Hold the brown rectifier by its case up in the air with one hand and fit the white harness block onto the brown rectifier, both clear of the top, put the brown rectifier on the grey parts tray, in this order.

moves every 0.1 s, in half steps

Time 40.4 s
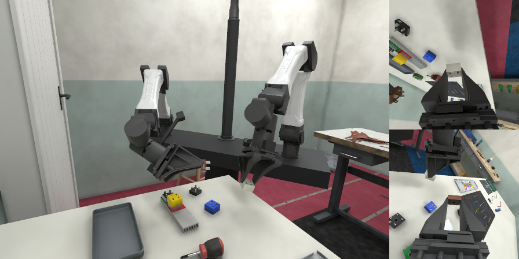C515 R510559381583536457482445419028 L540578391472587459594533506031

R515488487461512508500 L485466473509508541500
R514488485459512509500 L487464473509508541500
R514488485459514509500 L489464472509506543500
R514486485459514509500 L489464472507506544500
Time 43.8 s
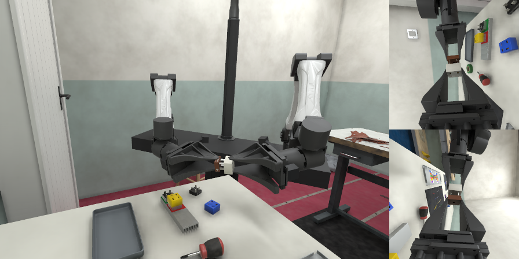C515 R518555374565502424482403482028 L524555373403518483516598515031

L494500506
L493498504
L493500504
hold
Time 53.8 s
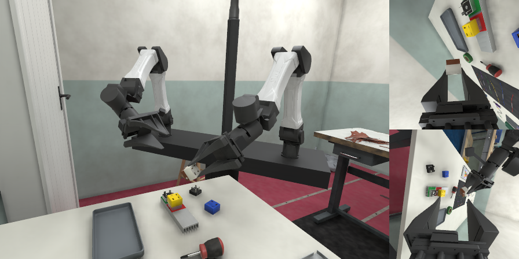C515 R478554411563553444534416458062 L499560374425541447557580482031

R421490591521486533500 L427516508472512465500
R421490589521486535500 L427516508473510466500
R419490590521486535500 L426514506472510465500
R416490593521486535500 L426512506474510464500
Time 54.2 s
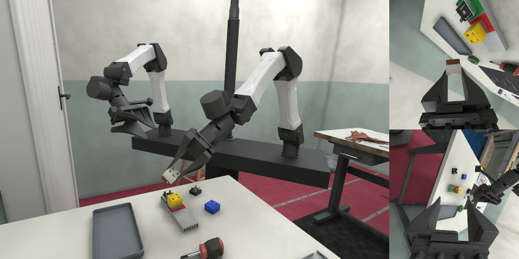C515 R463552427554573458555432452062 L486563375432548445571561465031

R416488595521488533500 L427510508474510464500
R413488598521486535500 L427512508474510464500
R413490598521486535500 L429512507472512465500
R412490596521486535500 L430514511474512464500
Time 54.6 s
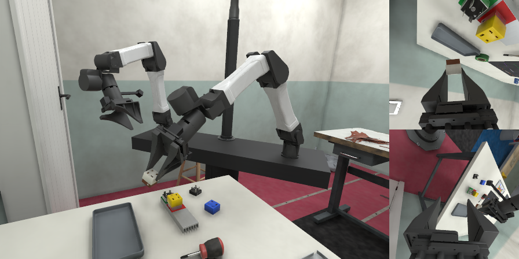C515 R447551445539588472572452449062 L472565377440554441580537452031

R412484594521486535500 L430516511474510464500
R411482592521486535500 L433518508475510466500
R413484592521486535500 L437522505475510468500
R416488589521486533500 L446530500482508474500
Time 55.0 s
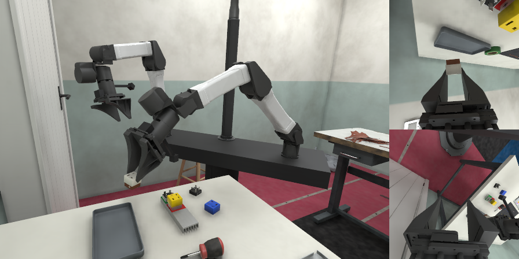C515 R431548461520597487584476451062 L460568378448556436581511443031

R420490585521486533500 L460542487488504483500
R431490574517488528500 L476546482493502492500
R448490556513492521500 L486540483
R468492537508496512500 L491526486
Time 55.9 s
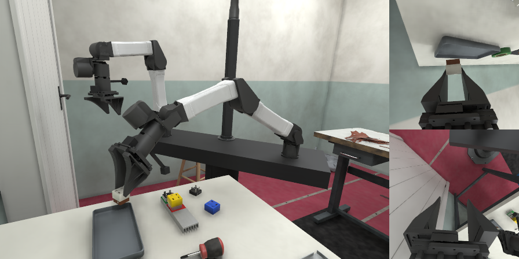C515 R415546476499600501590501457062 L454577375451557434581502441031

L493512490
L489520485
L486530481
L486534481
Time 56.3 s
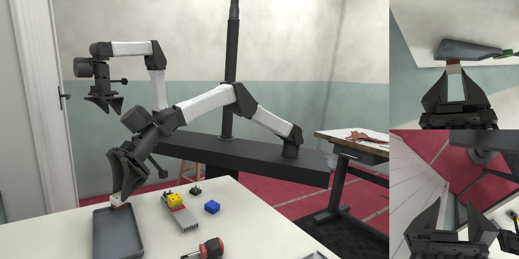C515 R415546476499600501590501457062 L452581373451557434581502441031

L491534486
L495528491
L496522495
L495516497
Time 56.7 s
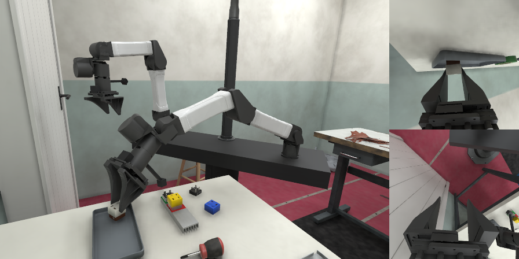C515 R415546476499600501590501457062 L451587371451557434581502441031

L495512497
L497510499
hold
hold
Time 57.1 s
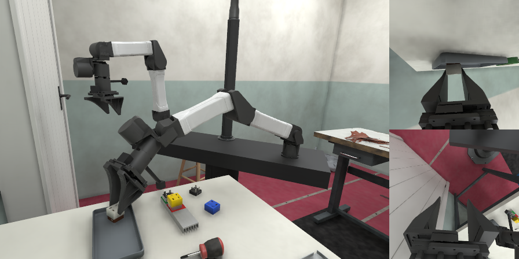C515 R415546476499600501590501457062 L450587371450556434581503442031

hold
L503510501501502497521
hold
hold
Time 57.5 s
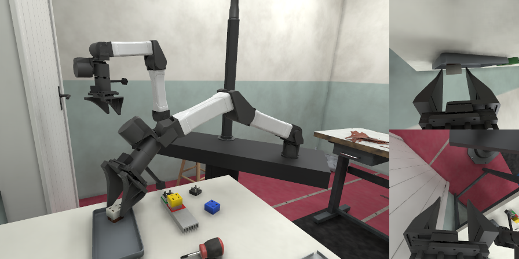C515 R415546476499600501590501457062 L450587371450556434581503441052

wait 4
L504506501
L505504503
L506494506
L507476510
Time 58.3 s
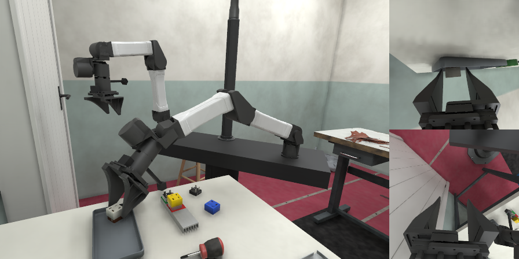C515 R415546476499600501590501457062 L451588372451557434581502441052

L514456519
L523442528
L528434537
L531434541
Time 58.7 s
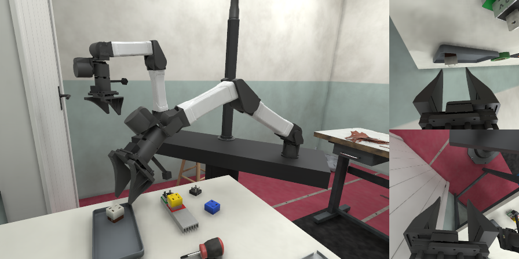C515 R415546476499600501590501457062 L455579376450557435580502441052

L527442534
L520454523
L510472512
hold
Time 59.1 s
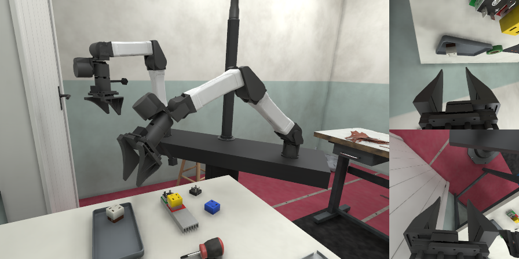C515 R415546476499600501590501457062 L459571381450557435580502440052

hold
hold
hold
hold
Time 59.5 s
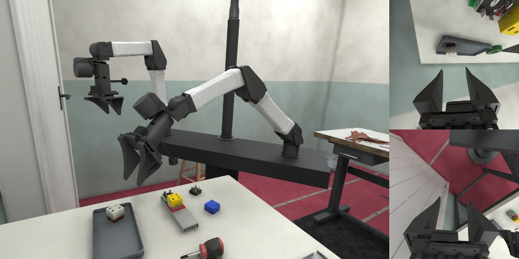C515 R415546476499600501590501457062 L459571381450557435580502440052

hold
hold
hold
hold
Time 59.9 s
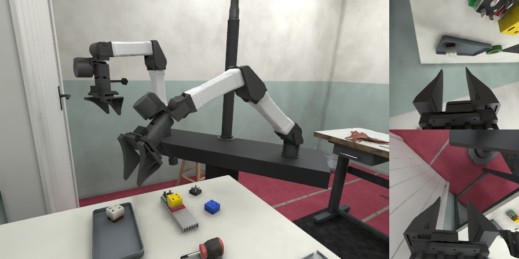C515 R415546476499600501590501457062 L459571381450557435580502440052

done
